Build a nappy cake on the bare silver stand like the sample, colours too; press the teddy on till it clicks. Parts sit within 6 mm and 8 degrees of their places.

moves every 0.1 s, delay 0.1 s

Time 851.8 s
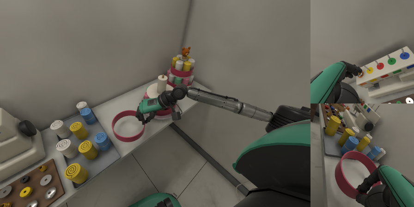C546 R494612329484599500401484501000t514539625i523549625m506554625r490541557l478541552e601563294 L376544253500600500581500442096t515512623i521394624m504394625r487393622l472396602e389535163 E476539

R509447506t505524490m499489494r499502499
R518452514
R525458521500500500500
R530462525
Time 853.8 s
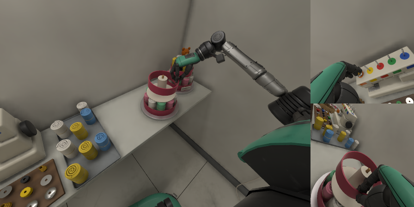C546 R532585370484599500401484500000t514539624i523549625m506553625r490543556l478542551e600554300 L375544253500600500581500442096t515512623i521394624m504394625r487393622l472396602e389535163 E476539

hold
hold
hold
hold
R499502503499500498500
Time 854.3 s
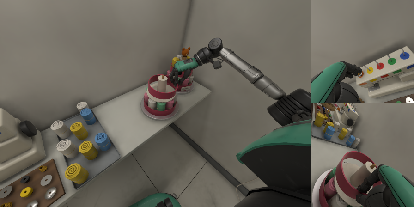C546 R533589370484599500401484500000t514539624i523549625m506553625r490543556l478542551e600555299 L375544253500600500581500442096t515512623i521394624m504394625r487393622l472396602e389535163 E476539

R498505507499500496500
R497507509499500495500
R497507508499500495500t507525490i499495498m499489494
R498509505499500496500
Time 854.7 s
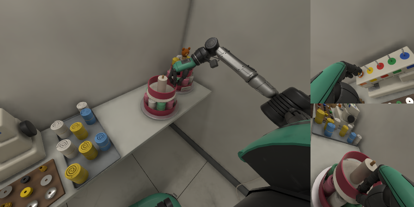C546 R532591373490599499401490500000t514539624i523549625m506553625r490543556l478542551e597556301 L375544253500600500581500442096t515512623i521394624m504394625r487393622l472396602e389535163 E476539

R499510503
R500508501
hold
hold
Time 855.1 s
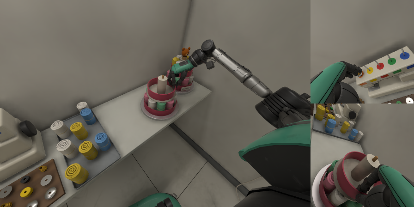C546 R532595374492600498400492500000t515539625i523550625m507553625r490543556l478542551e594557303 L375544253500600500581500442096t515512623i521394624m504394625r487393622l472396602e389535163 E476539

hold
R501499498
R501499496
hold
hold
